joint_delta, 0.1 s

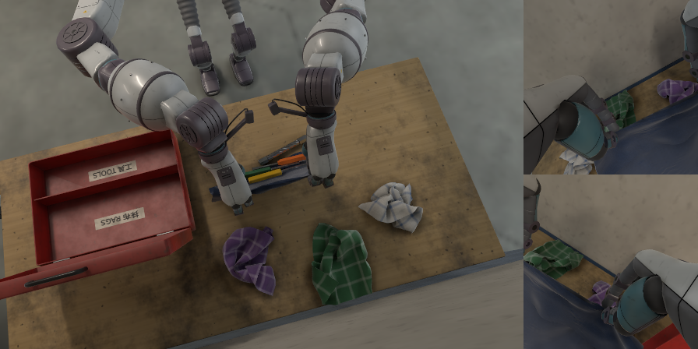R joints 135 24 -81 61 -110 75 -141, 1016 -112 1060, -1 5 -100, 100 -1 -1, 0, tips 23 50 152, 31 69 155, 6 62 151. L joints 127 19 -62 60 56 -83 36, 1017 79 1063, 0 -5 -100, -100 1 0, 0, tips 22 -54 150, 30 -71 154, 5 -64 152. Torso joints 281. Base. Camera 1272 -104 2020, -29 6 -96, 30 95 -4

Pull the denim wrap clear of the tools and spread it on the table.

R506497502494503505496500t502526488i498479491m501497498 L513500488494513502500500t503478490i500519492m501505497 B500500500
